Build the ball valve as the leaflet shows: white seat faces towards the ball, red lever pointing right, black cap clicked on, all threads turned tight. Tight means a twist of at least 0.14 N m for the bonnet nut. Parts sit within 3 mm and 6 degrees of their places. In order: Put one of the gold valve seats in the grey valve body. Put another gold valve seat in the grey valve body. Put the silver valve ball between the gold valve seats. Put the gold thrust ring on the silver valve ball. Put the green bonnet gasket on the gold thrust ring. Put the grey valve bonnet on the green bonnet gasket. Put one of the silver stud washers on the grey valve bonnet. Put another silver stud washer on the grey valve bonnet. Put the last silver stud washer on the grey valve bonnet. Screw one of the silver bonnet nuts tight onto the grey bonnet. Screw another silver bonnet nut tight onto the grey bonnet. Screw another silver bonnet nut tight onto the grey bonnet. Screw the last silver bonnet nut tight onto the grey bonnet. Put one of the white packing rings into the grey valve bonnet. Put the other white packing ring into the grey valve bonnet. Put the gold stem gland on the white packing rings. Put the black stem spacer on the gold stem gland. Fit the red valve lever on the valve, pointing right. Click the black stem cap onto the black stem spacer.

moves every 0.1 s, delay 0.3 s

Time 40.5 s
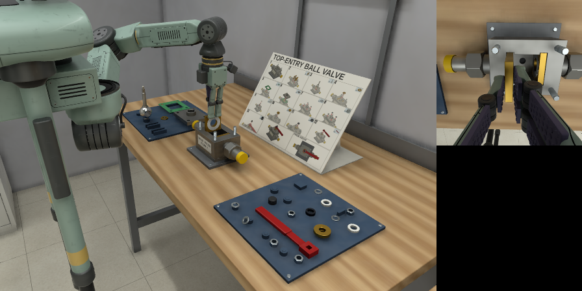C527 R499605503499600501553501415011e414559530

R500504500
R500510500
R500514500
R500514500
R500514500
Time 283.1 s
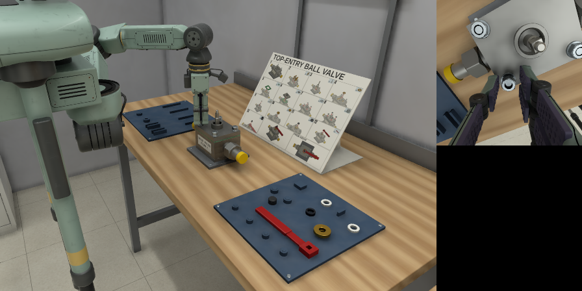C527 R489609502500600500519500402025e403558526

R499500501500446500500e499499499
R499500500500446500500e499500500
R499500500500446500500e500502501
R499500500500449500500e500501500
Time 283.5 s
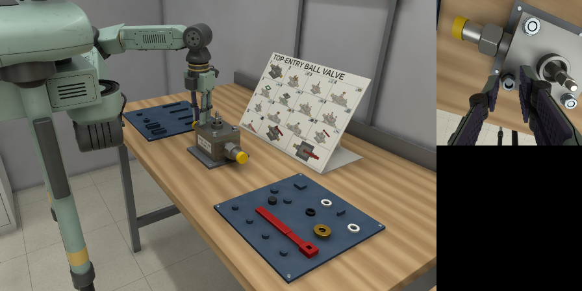C527 R489609503500600500585500447025e402559526

R499500500500454500500e498494497
R499500500500468500489e498496498
R500500500500485500500
hold
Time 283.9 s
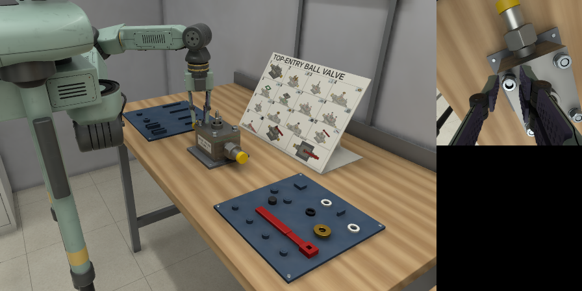C527 R488609503500600500597500524025e402559526

R500500500
hold
hold
R500500500500513500500
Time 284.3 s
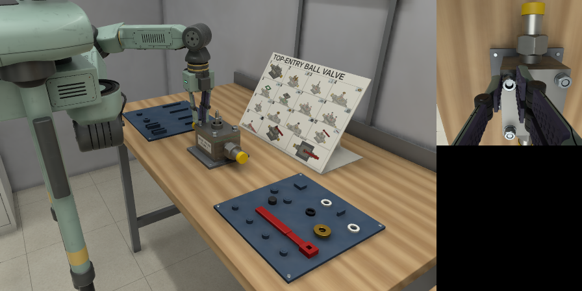C527 R488609503500600500586500551017e401557526

R500500500500536500500
R501500500500553500500
R501500500500557500500e509521510
R501500500500558500500e507514506
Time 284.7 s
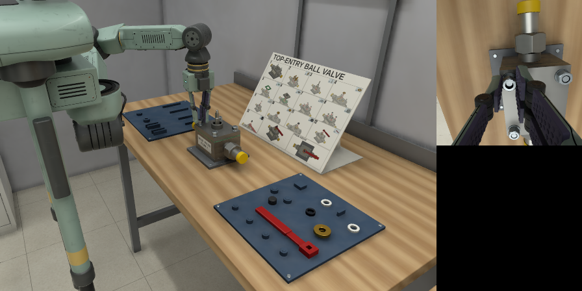C527 R488609503500600500593500537016e401559526

R501500499500559500500e504504502
R501500499500559500500e501499500
R501500499500558500500e502500500
R501500499500559500500e501500500
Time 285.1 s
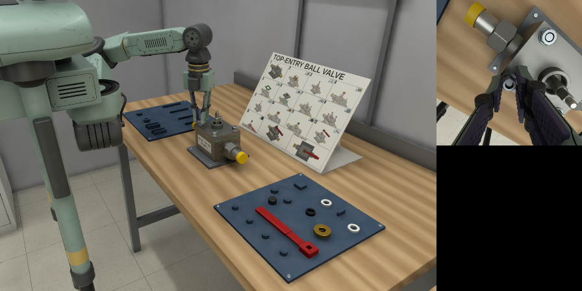C527 R489609503500600500589500455016e405567531

R501500498500558500500e501501501
R501500498500558500500e502501501
R500500498500559500500e500498499
R500500498500557500500e499497499
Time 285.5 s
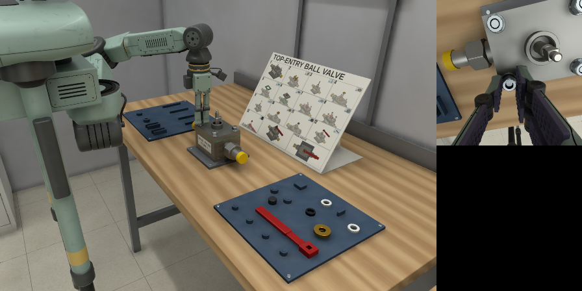C527 R489610503500600500523500403016e405567531

R500500498500558500500e500500500
R500500498500558500500e499500500
R499500498500559500500e498499499
R499500498500557500500e500504501
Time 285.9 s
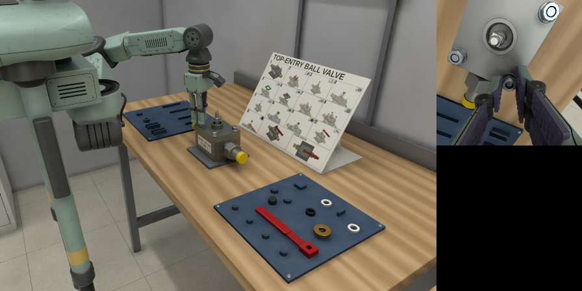C527 R489610502500600500440500420016e405567531

R499500499500558500500e501502500
R499500499499559501500e499499500
R499500499500558501500e499501501
R499500499500558500500e499499499
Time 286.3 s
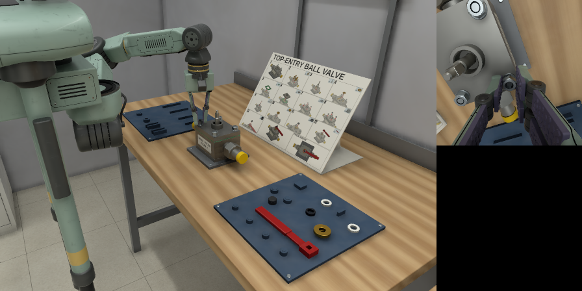C527 R489610502500600501400500495016e405568531

R499500500500558500500e497497498
R499500500500558501500e501505502
R499500500500557501500e505517507
R499500500499544500500e504512504
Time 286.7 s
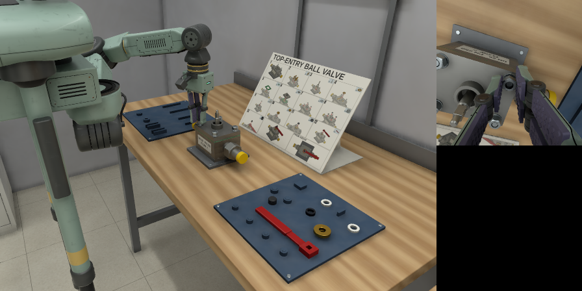C527 R488610502501600500432500573016e405567530

R499500500499522500500
hold
hold
R500500499500500501509
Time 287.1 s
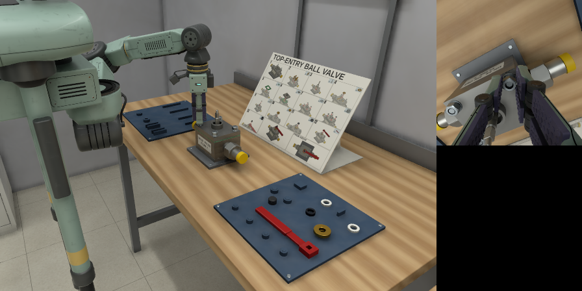C527 R488610502501600500497500600016e405571532

hold
R500500500500499500500
hold
R499500500500496500500
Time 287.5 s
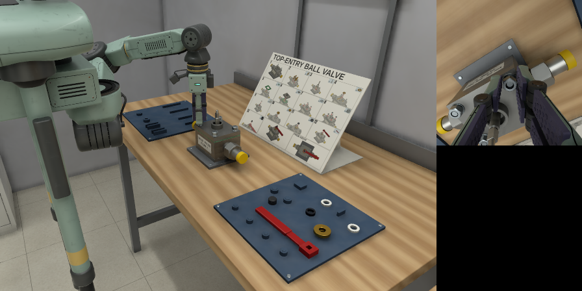C527 R488610502500600500500500600021e406571532

R500500499500477500500
R500500499500457500500e492475490
R500500499500448500500
R501500499500446500500
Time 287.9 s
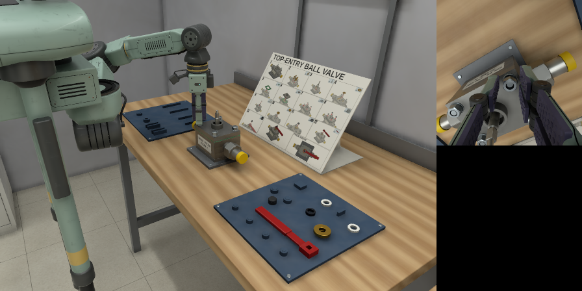C527 R488610502500600500492500600026e405571532

R501500500500446500500e496484492
R501499500500446499500e499499499
R501500500500446499500e499498499
R501500499500446500500e500498500
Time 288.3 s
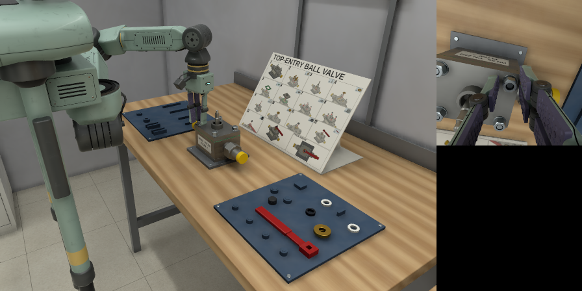C527 R488610502500600500424499565025e402560527

R501500500500445500500e502502501
R502500501500446499500e501503501
R501500501500445499500e501502501
R501500500499446500500e501500501
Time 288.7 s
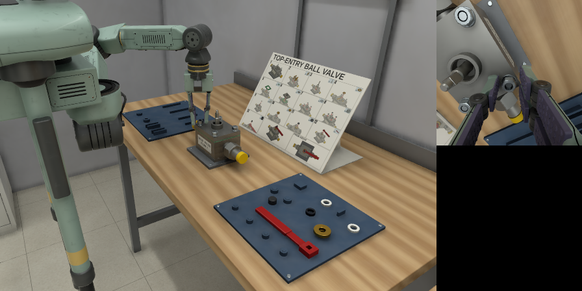C527 R489610501500600500401500489025e402558526

R501500500499445500500e501499500
R500500501500445500500e500500500
R500500501500444500500e500501500
R500500501500444500500e500500500
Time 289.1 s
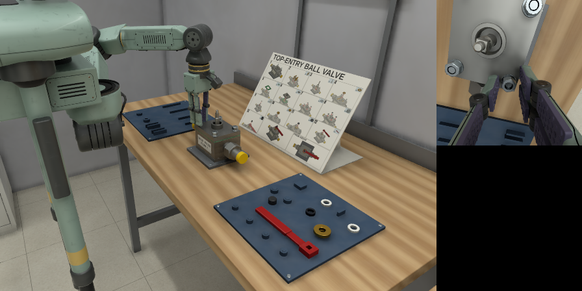C527 R489610502500600500440500420025e403559527

R500500501500446500500e500500500
R500500501500445500500e499500500
R499500501500445500500e498497498
R499500501500446500500e498499499
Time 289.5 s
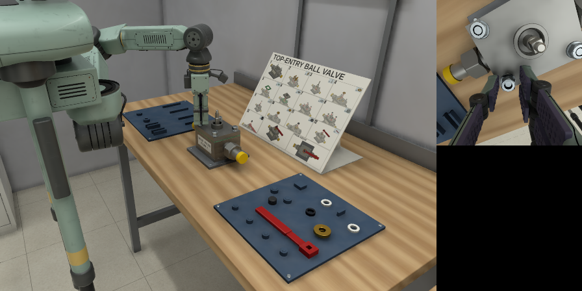C527 R489610502500600500518500402025e403559527

R499500501500447500500e499503501
R499500501500446500500e498499499
R499500500500446500500e498499500
R499500500500446500500e499503502
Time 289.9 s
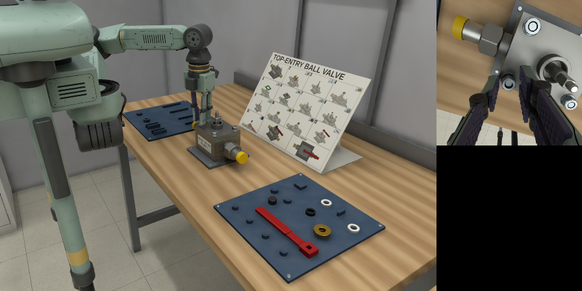C527 R489610503500600500585500447025e402558526

R499500500500452500500e499502501
R499500499500460500489
R500500499500476500500
hold
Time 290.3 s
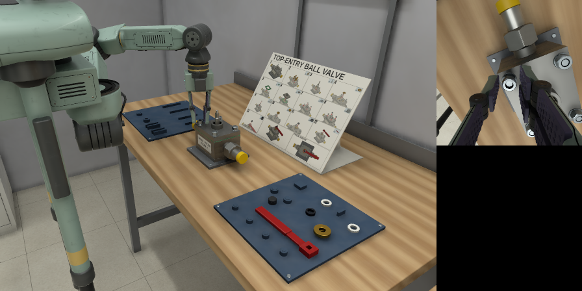C527 R488610503500600500597500524025e402559526

hold
R499500500500504500500
R500500500500524500500
R500500501500546500500e508528514
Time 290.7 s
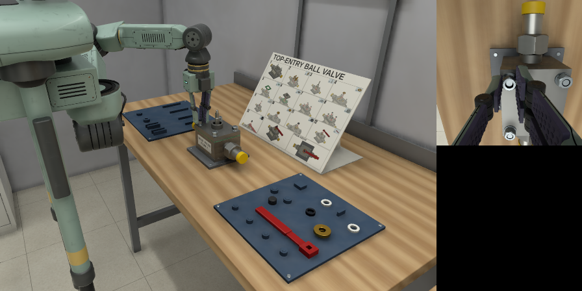C527 R488610503500600500586500551016e401556525

R501500501500557500500
R501500500500558500500e508522510
R501500500500558500500e505509504
R502500500500559500500e502501501
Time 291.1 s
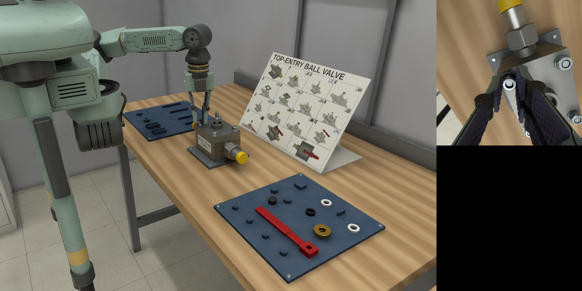C527 R489610503500600500600500507016e403562528

R502500499500558500500e500496499
R501500499500557500500e502502501
R501500499500558500500e501502501
R501500498500558500500e500499500
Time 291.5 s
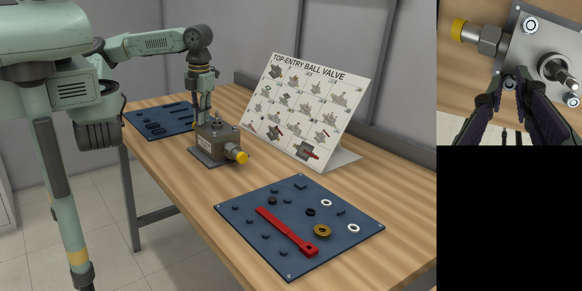C527 R489610503500600500570500428016e405568531

R501500498500559499500e500498499
R501500498500559500500e499499500
R501500498500557500500e500501501
R500500498500559500500e501503501
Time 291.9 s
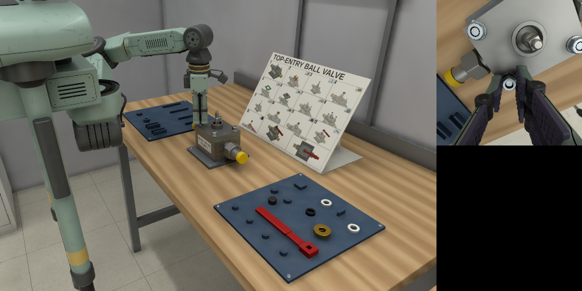C527 R489610502500600500490500401016e405567531

R500500498499558500500e499500500
R500500498499558500500e498498499
R499500498500558500500e499500500
R499500498500559500500e498500500
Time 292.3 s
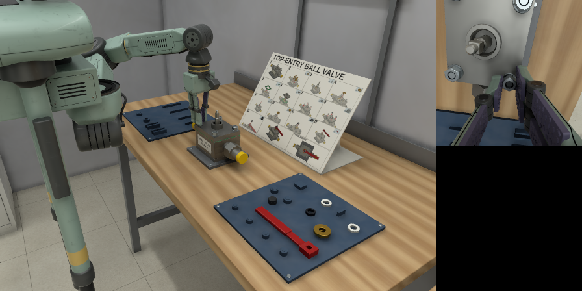C527 R489610502500600501417500444016e406568531

R499500498500557500500e497497498
R499500499499558500500e500504501
R499500499499558501500e500503501
R499500499500557501500e499497499
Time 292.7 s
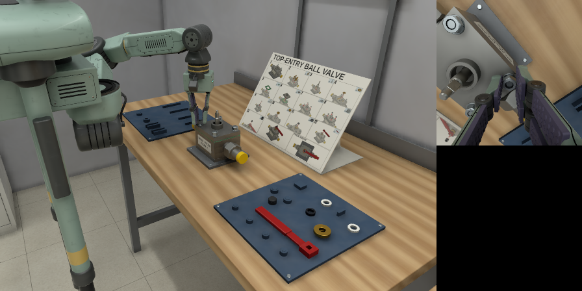C527 R489610502500600501404500528016e405567531

R499500500500558500500e500504501
R499500500500554500500
R499500500500535500500
hold
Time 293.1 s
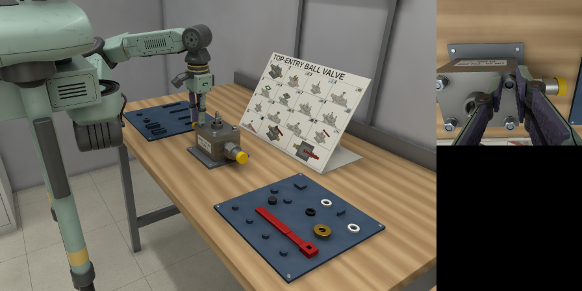C527 R488610502500600501459500591016e405568530

hold
hold
R499500499499500501509
hold
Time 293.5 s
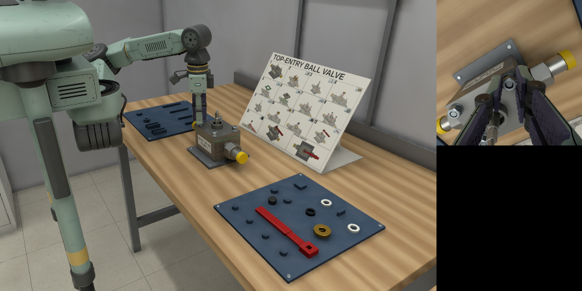C527 R488610502501600500499500600016e406573532

R500500499500499500500
hold
R500500500500488500500e496491497
R500500500500466500500
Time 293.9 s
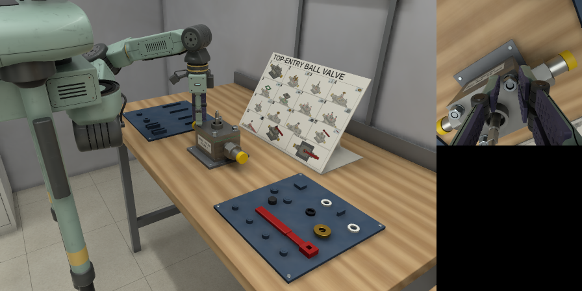C527 R488610502500600500500500600026e406573532

R500500499500450500500
R500500499500445500500e490470487
R501500499500446500500
R501500499500446499500e496485492
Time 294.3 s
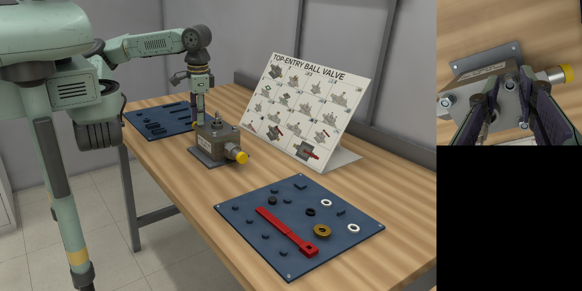C527 R488610502500600500466500594025e405569531

R501500499500445499500e500501500
R501500500499445500500e501505503
R501500501499445500500e501501501
R501500500500446500500e501500500
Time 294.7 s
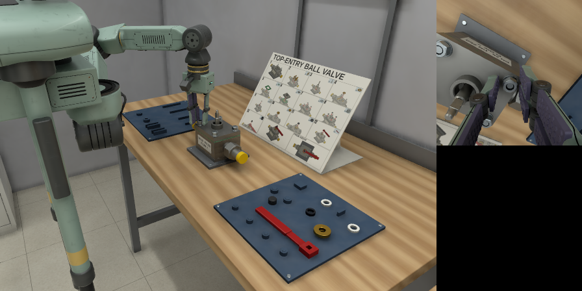C527 R488610501500600500408500540025e402558526

R501500500500446500500e501501501
R501500501500445500500e500499500
R501500501500444500500e500500500
R501500501500446500500e501502501
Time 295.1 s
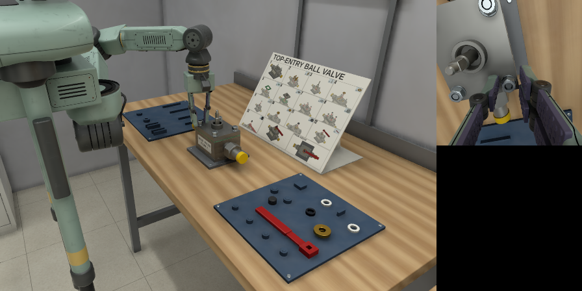C527 R489610502500600500408500460025e403559527

R501500501500447500500e500500500
R500500501500446500500e499500500
R499500501500445500500e498496498
R500500501500446500500e498498499
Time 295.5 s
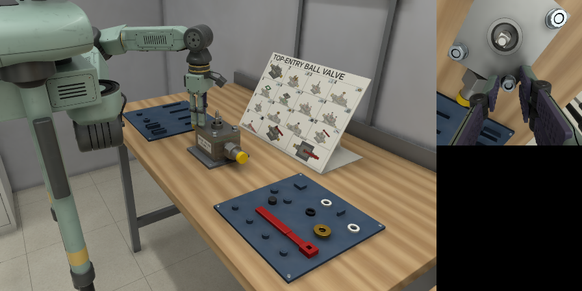C527 R489610502500600500468500405025e403559527

R500500501500446500500e500504502
R500500501500446500500e499500500
R499500501500445500500e498499499
R498500500500446500500e499504501
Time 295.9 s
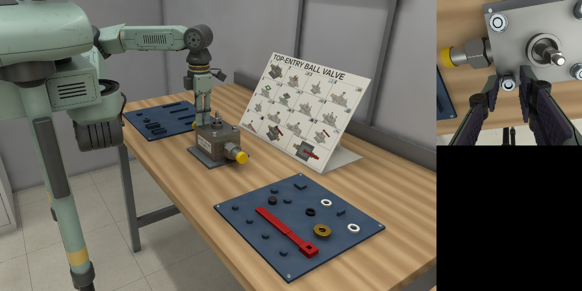C527 R489610502500600500547500412025e402558526

R499500500500446500500e498499499
R499500500500445500500e499498499
R499500500500449500500e499498499
R499500500500455500500e499501500
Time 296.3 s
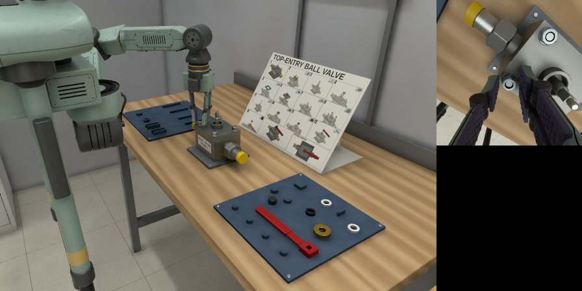C527 R489610503500600500597500475025e402559527

R499500500500467500489
R500500500500485500500
hold
R500500500
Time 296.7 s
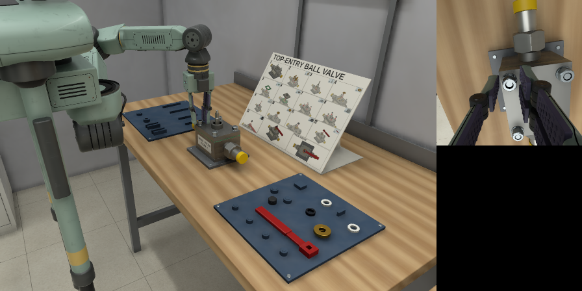C527 R488610503500600500590500545025e402559526

hold
hold
R500500500500513500500
R501500500500537500500e507523512
R501500500500553500500
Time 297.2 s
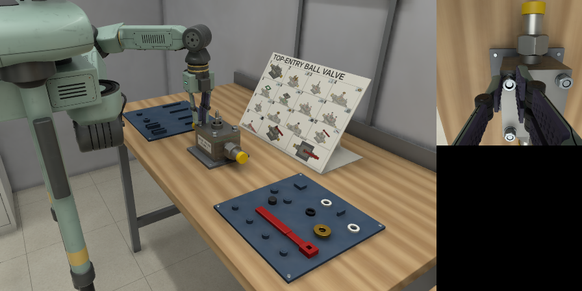C527 R488610503500600500586500551016e401557525

R501500500500558500500e508519509
R501500500500558500500e506511505
R501500499500557500500e503504502
R502500499500558500500e502499500
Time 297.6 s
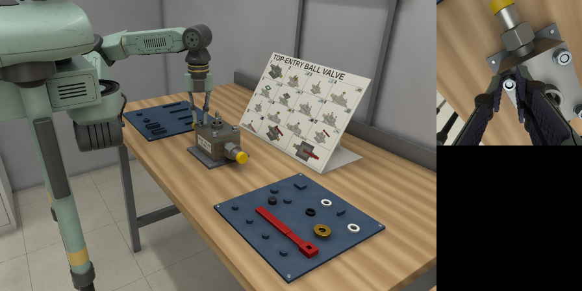C527 R489610503500600500600500496016e404565529

R501500499500558500500e502500500
R501500499500558500500e501499500
R501500498500558500500e501501501
R501500498500557500500e502504502
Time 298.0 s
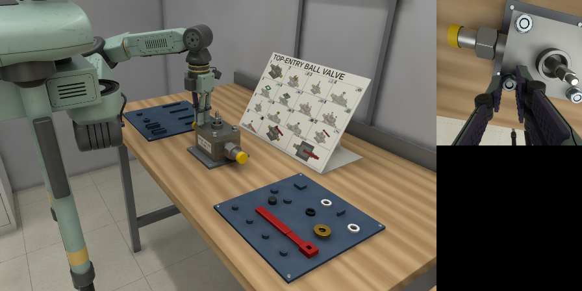C527 R489610503500600500561500421016e405567531

R501500498500558500500e500500500
R500500498500557500500e498496498
R500500498500558500500e500500500
R500500498499558500500e500500500
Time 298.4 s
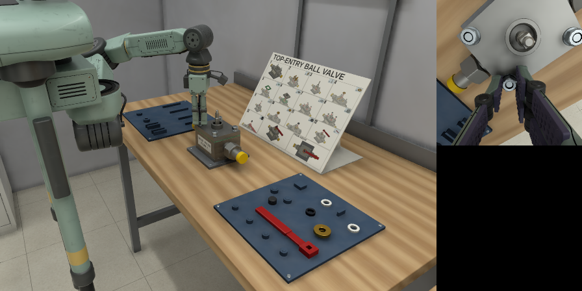C527 R489610502500600500479500402016e406568531

R500500498499558500500e500501500
R499500498500558500500e500503501
R499500498500558500500e499499499
R499500498500559500500e498496498
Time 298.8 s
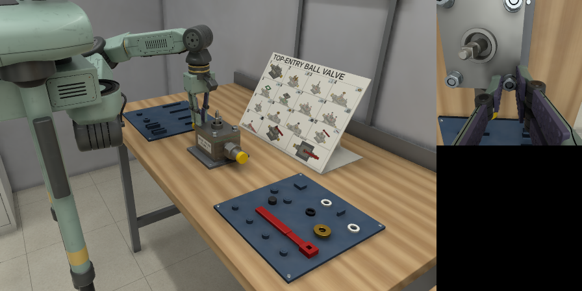C527 R489610502500600500412500453016e405567531

R499500499499558500500e499501500
R499500499499559501500e499500500
R499500499500559500500e501502500
R499500500500558500500e500506502
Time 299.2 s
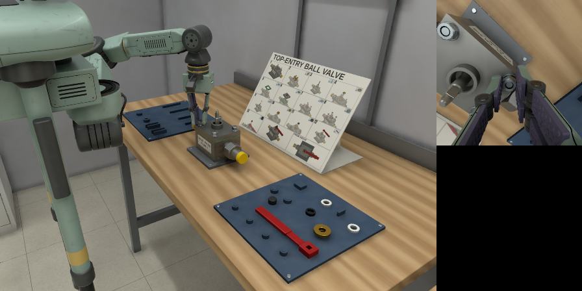C527 R488610502500600501407500537016e405567530

R499500500500558500500
R499500500500545500500e506517506
R500500499500522500500
hold
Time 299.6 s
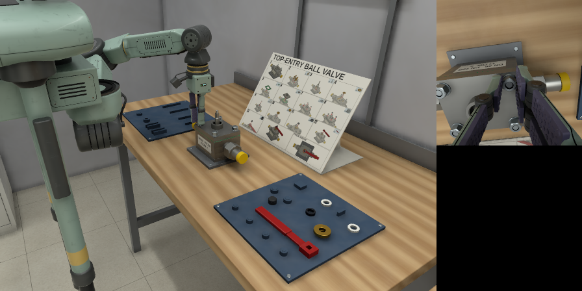C527 R488610502500600500469500595016e404569531

hold
R500500500500500500500
hold
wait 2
R500500500500500500509
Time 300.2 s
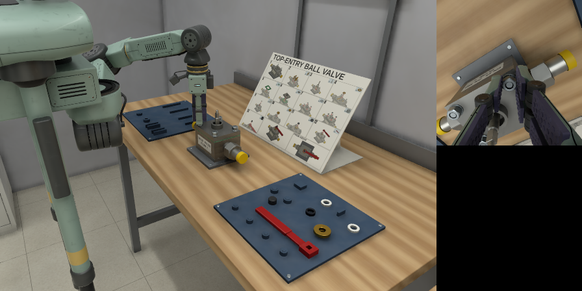C527 R488610502501600501500499600016e406573532

hold
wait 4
R500500500500498500500
R500500499499481500500
R500500498499460500500
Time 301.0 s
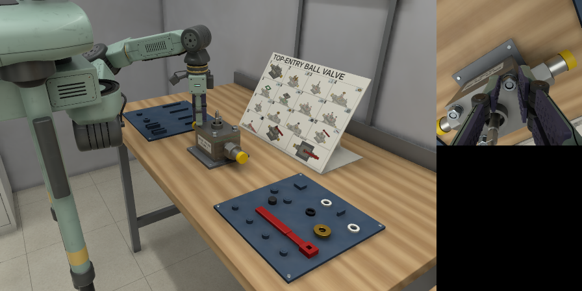C527 R488610502501600501500499600026e406573532

R500499498500448500500e491471489
R500499499500446500500
R500500500499445500500
R501500500499445500500e496486493
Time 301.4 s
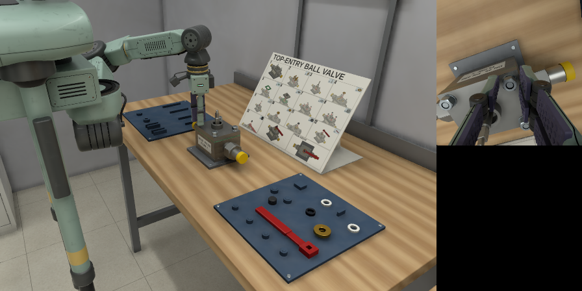C527 R488611502501600500470500595025e405569531

R501500499500446500500e501499500
R501500499500445500500e502503502
R501500500500447499500e500500500
R502500500500445499500e501500500
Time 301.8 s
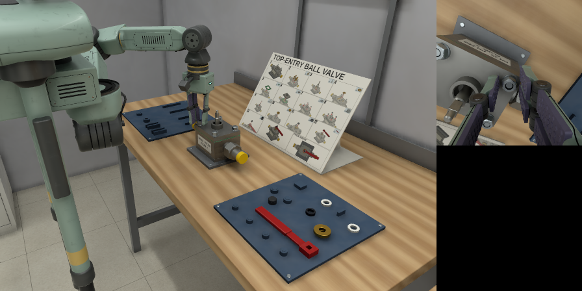C527 R488610502500600500410500544026e402559526

R501500501500445500500e502501501
R501500501499446500500e501500500
R501500501499445500500e500500500
R500500501500445500500e501502501
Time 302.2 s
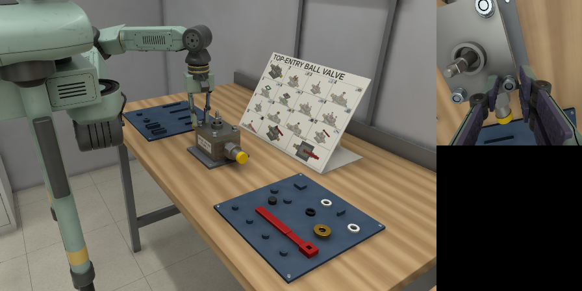C527 R489610502501600500407501463025e402559527

R500500501500445500500e500500500
R500500501500446500500e500500500
R500500501500445500500e499496498
R500500501500445500500e499498499
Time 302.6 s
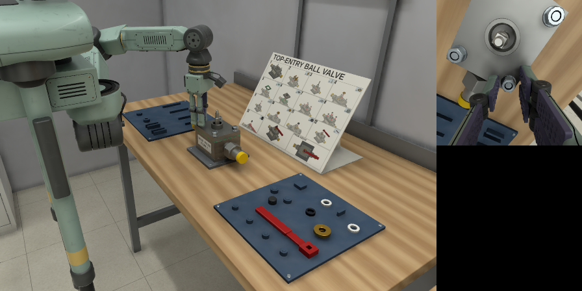C527 R489610502500600500464500407025e403559527

R499500501500446500500e500504502
R499500501500446500500e499500499
R499500501500445500500e499499499
R499500500500445500500e498498499
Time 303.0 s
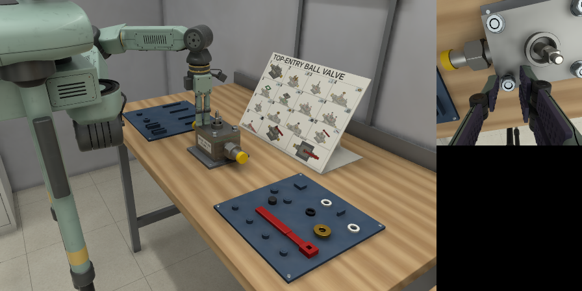C527 R489610502500600500544500410025e403558527

R499500500500445500500e498498499
R499500500500446500500e499503501
R499500500500450500500e499501500
R499500500500458500486e500503501
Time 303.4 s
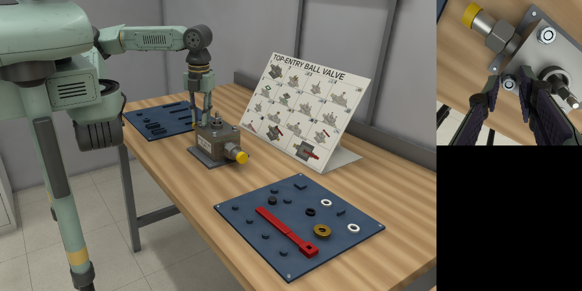C527 R489610503500600500596500471025e402558526

R499500500500473500500
hold
hold
hold
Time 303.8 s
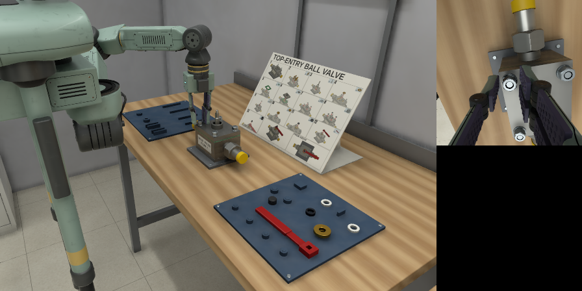C527 R488610503500600500590500543025e402559527

R500500500500500500500
R500500500500502500500
R500500500500520500500e504513507
R501500500500543500500
